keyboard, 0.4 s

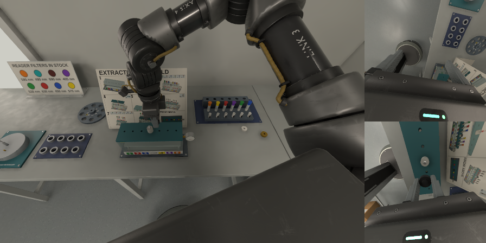R -101 420 332, 0 100 0, -9 0 100, 28. L -525 242 118, 1 100 0, 3 0 100, 110. Base. Head -21 52. Camera 622, 0 79 62, 100 0 0

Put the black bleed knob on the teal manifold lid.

R> a27 f14 w2 q6 x28
